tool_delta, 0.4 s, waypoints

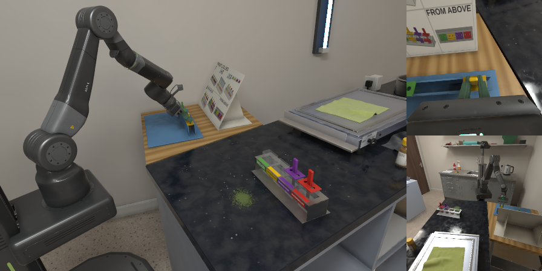R -108 483 1153, 62 77 16, 25 0 -97, 15. Base. Camera 1366, -4 45 89, 100 8 0

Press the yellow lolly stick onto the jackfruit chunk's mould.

R540506457500500501485 B500500500
